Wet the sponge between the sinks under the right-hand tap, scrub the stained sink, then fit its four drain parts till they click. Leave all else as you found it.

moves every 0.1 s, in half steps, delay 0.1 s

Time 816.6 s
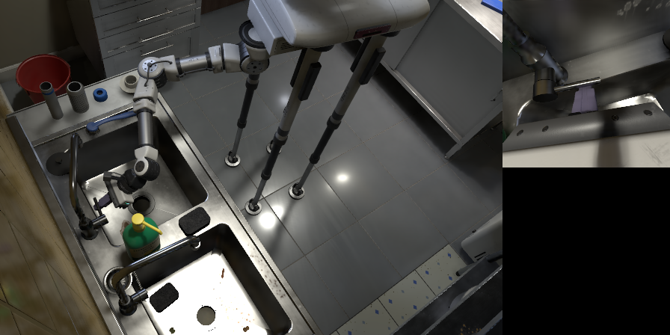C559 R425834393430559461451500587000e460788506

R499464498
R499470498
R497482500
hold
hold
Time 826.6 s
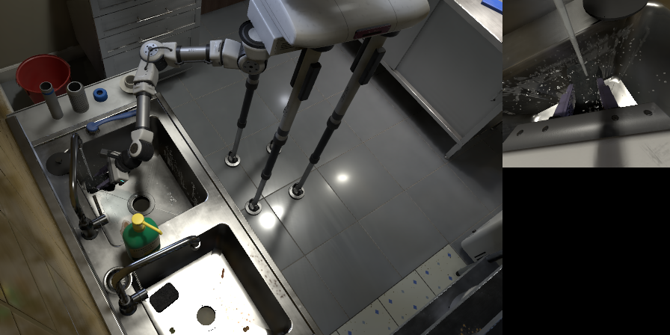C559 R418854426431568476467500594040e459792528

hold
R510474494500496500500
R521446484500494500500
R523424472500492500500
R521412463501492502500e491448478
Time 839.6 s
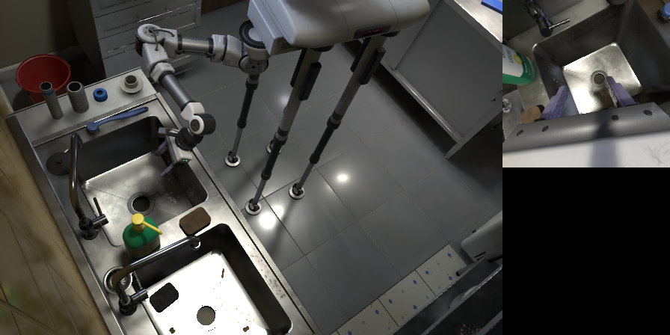C559 R472809430444580482469500595072e458758519

R436462585501532502500e512442577
R435460587501534502500
R435462587500536500500
R436462588500538500500
R438462587501538502500
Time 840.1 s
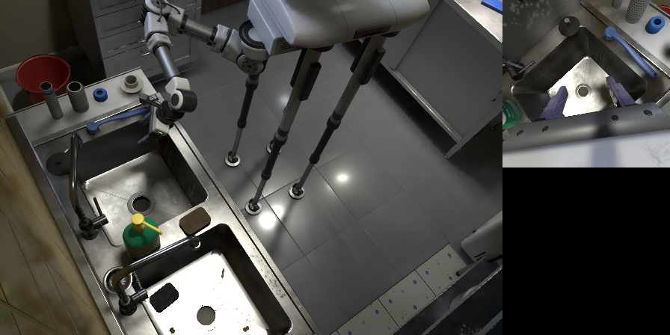C559 R452797456440580503505500600072e462748540

R439462588501538502500
R439462588501538502500e527464558
R439462588501538502500e536446553
R442460588501538502500
R443460587501538502500
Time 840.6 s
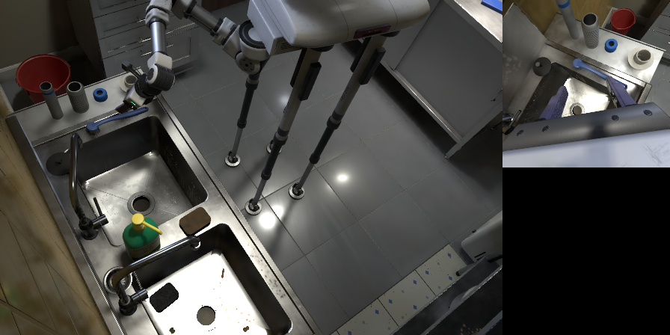C559 R436787479444580524539500592072e469739555

R445460586501536502500
R451462580501534502500
R462468563501528502500
R473478542501518502500
R487490522501510502500
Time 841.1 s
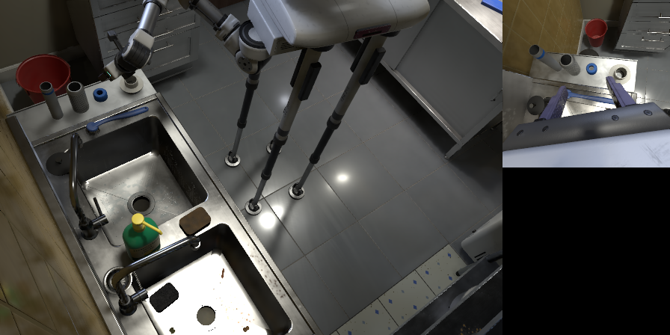C559 R426779495451579537560500580072e474735563

hold
R500500500
hold
hold
R476516494500490500500
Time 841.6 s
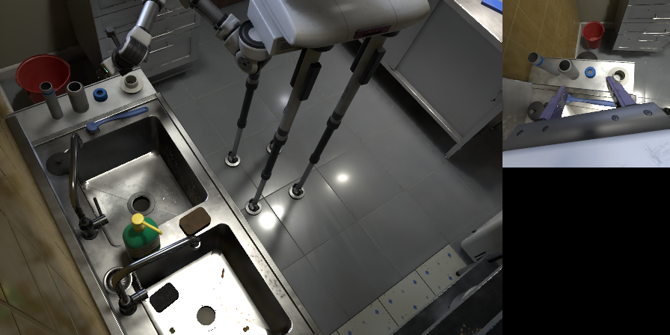C559 R425778496451579538561500579072e474735563

R450532488500478500500
R426544482499470498500
R413548480499464498500
R405548480499462498500
R405542480500462500500
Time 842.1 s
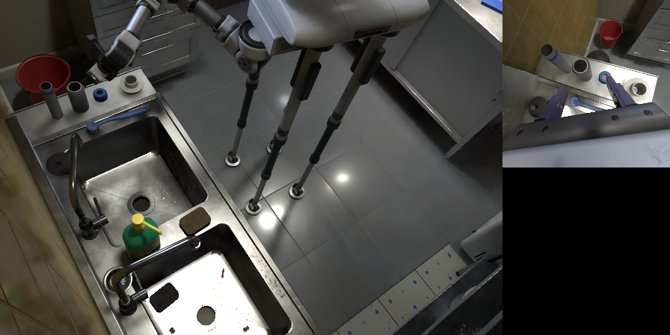C559 R403790491443580522535499594072e471744563

R406530481498462501500
R409520481497460500500
R416510483497460500500
R426504485500462500500
R435496490500462500500
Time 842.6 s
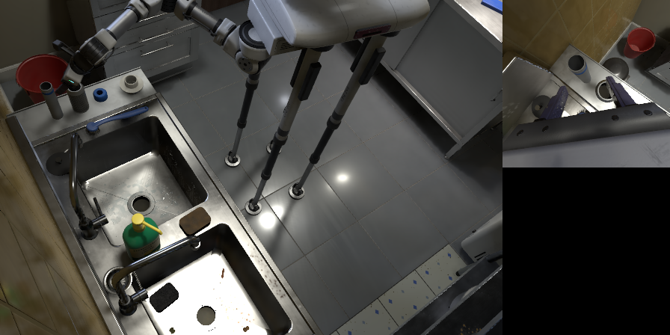C559 R383794487440580503503499600072e467752561

R444492491497464500500
R457494493497472500500
R471496494500482500500
R486498496500492500500
hold
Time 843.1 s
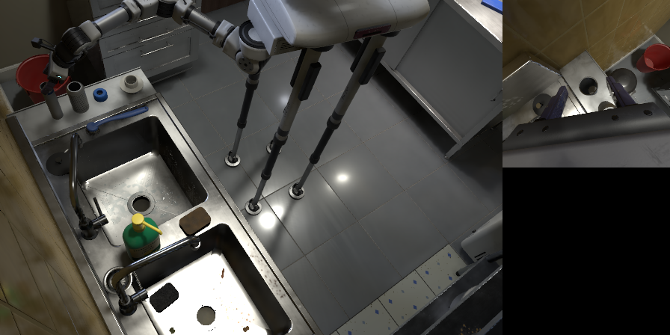C559 R373793485442581489482500598072e466756560

hold
hold
hold
R494518500
R487538498
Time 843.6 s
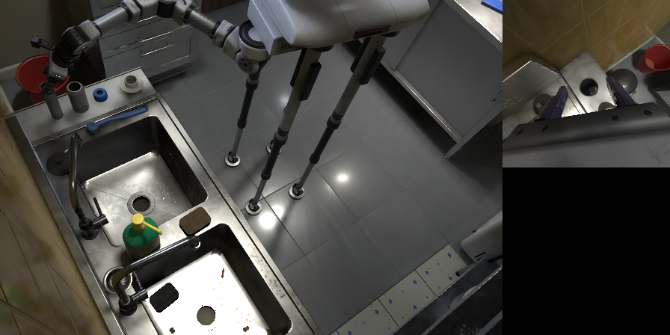C559 R372795485442580489482500598072e466756560

R487548498
R490546498500498500460
R496538498500498500460
R499530498500500500460
R500518500500500500460
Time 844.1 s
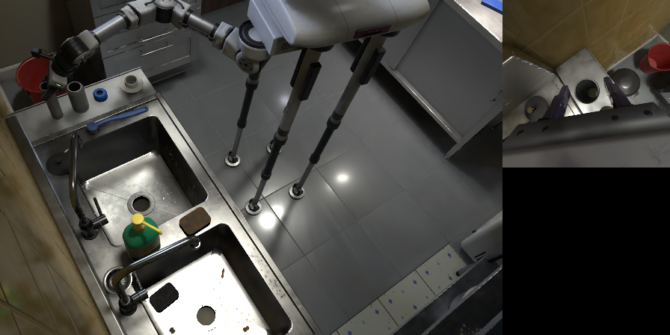C559 R370805485442581489481500598049e465762559

R500506500500500500460
R501502502500500500490
R502502499500500500490
R500502500500500500490
hold
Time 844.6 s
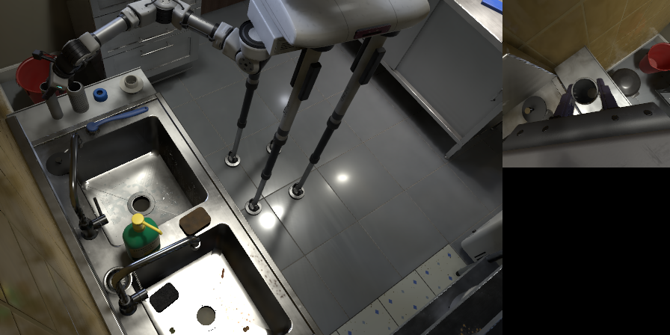C559 R370806485441580489481500598039e465762559

hold
hold
hold
R502480499
R509458495
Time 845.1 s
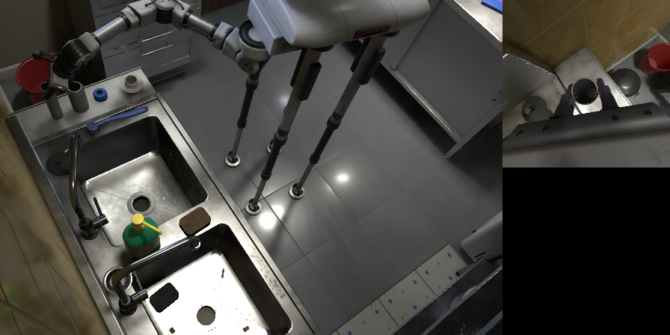C559 R370805485442580489481500598039e465762559

R531448484500504500500
R557454474500506500500
R577466472500510500500
R589478480500512500500
R594482498500514500500
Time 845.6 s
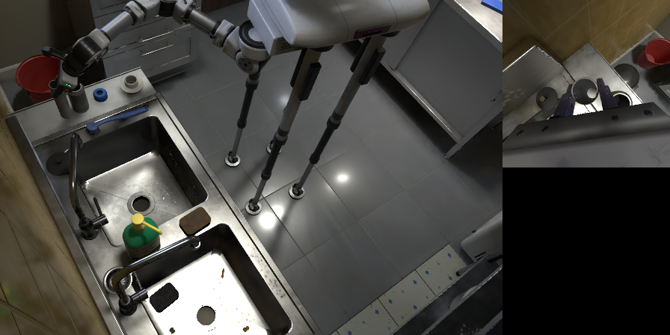C559 R386795479441580493488500599039e467753562

R592480517500518500500
R590480536500520500500
R586480547500520500500
R586484552500520500500
R587486551500520500500
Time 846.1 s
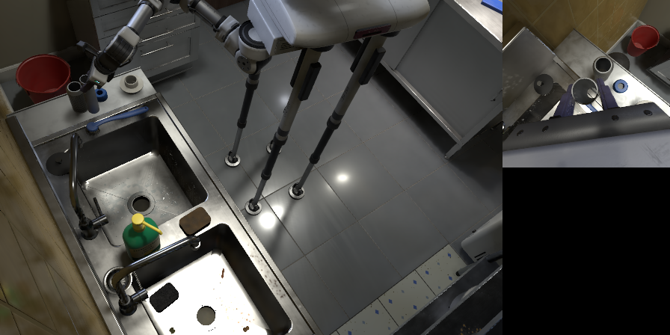C559 R413790490440580504507500600039e476746573

R589490550500520497500
R588492548500520497500
R586494547500520500500
R581496543500518500500
R562496534500514500500
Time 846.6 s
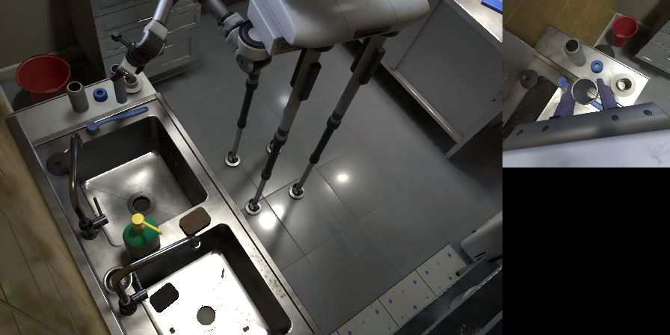C559 R433789501442580513522501598039e486742583

R540496524500510500500
R523498514
hold
R503500503500502500500
hold
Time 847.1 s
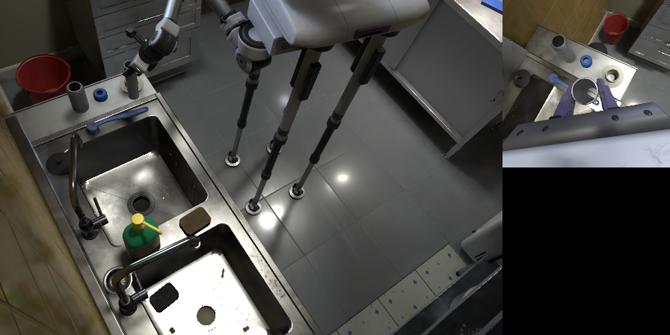C559 R439788505443580515527501596039e489741585

hold
hold
hold
R494498521
R489500545
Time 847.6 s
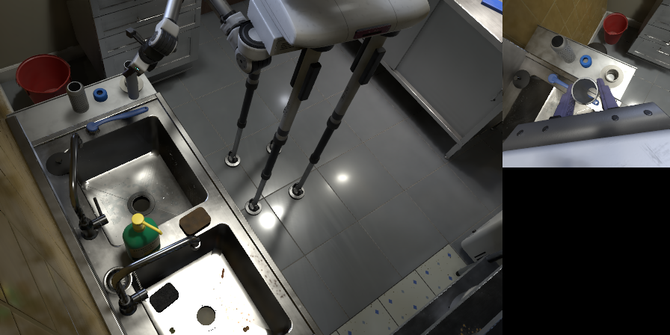C559 R439789506443580516527500596039e490741586

R485500561
R483500566
R483500566
R483502563
R485504550
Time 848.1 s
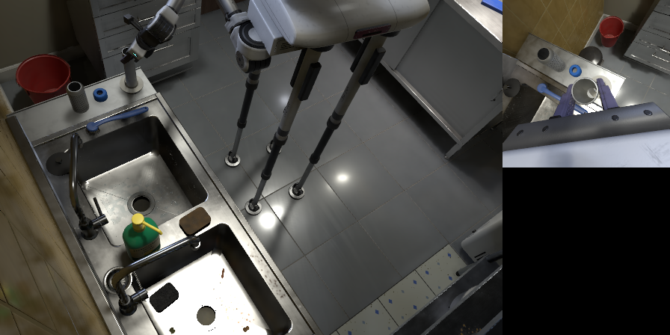C559 R433789524443581516527501596039e502746598

R489508536
R495514518
R500518506
R502520499
R502518499
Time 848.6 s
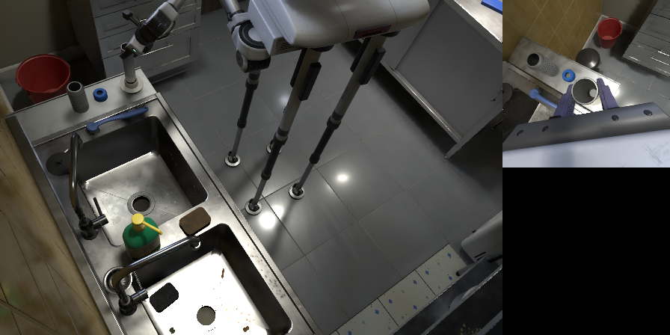C559 R432794528443580516527500596039e505750601

R500510500
R500502500
hold
hold
R502510499
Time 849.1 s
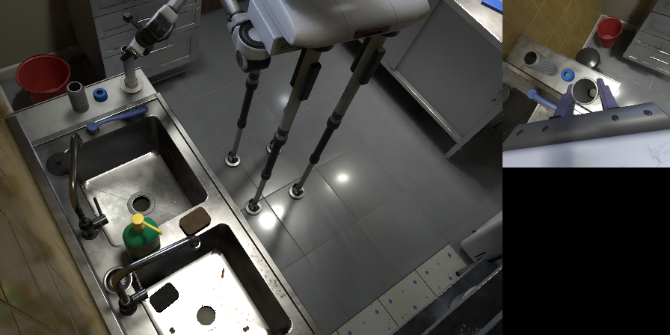C559 R432795528443580516527500596039e505750601

R502522499
R502528499
R500526500
R502520499
R502518499
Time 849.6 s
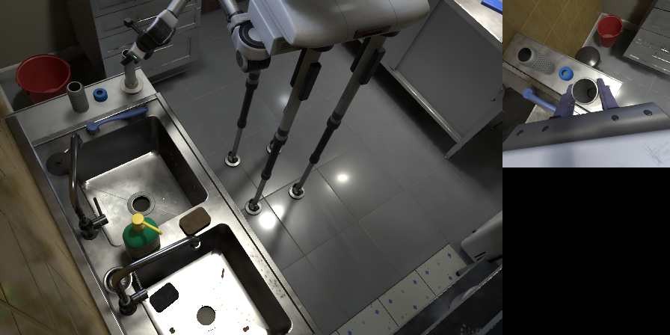C559 R432801528443580516527500596039e504753601

R500516500
R501518502
R500520500
hold
R500518500
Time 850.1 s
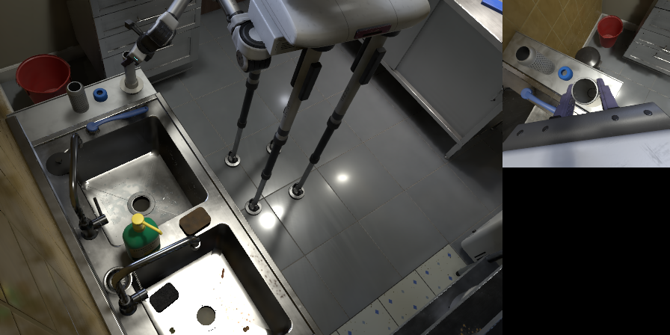C559 R433802528442580516527500596039e504753601

hold
R500514500
R500492500
R502466496
R506440476500498500500
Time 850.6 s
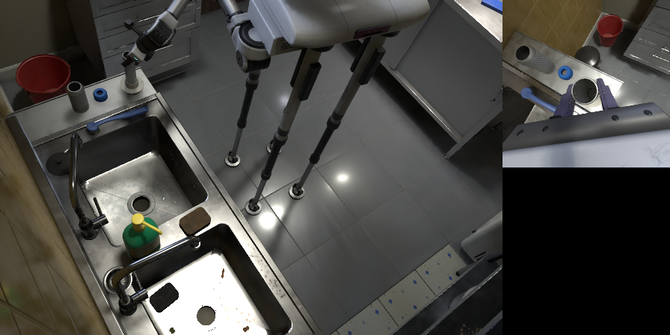C559 R433797527443581516527500596039e504752601

R516432451501494502500
R522442428500492500500
R526454411500490500500
R529468403501490502500
R532480400501490502500
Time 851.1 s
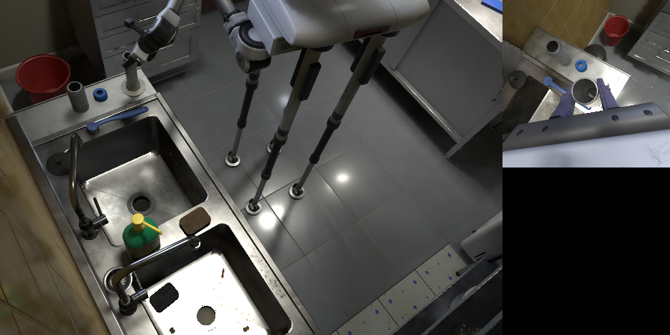C559 R440785505442581512519500598039e493742590

R533492399498490501500
R535504400498492501500
R533522404500492500500
R533538407500494500500
R531554414500494500500
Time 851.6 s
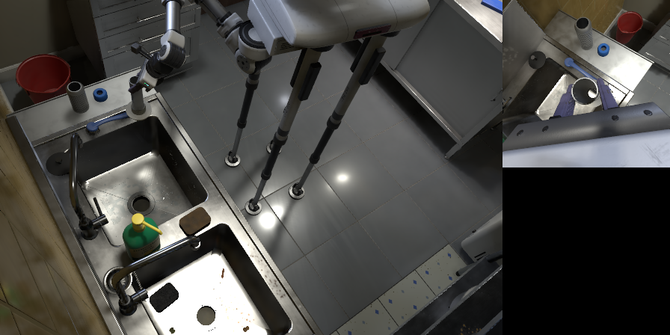C559 R448789481441580507513500599039e477736568

R530564423
R527570428
R526576432
R524580436502498499500
R522582438
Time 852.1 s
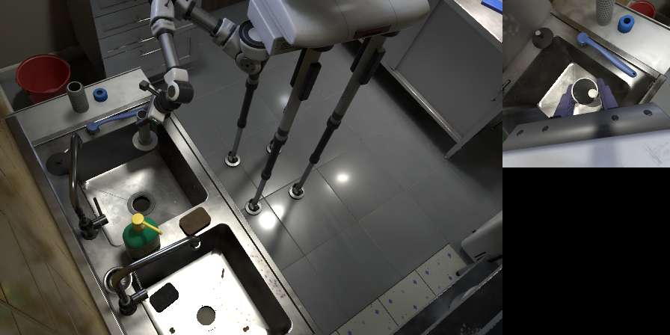C559 R455809462441580507511500599039e465741543

R522582440
R522582440
R524582439
R525580438
R527578437
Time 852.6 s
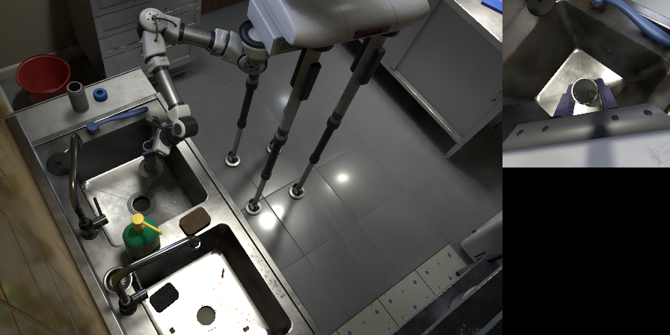C559 R461832446441580507511500599039e459755519

R525578438
R524578442
R522576449500498500500
R516560464
R510542481
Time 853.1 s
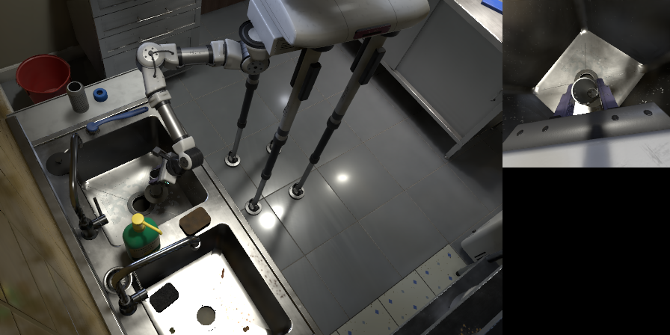C559 R467852431440580506510500600039e460770500

R505520493
hold
R500498500
hold
hold
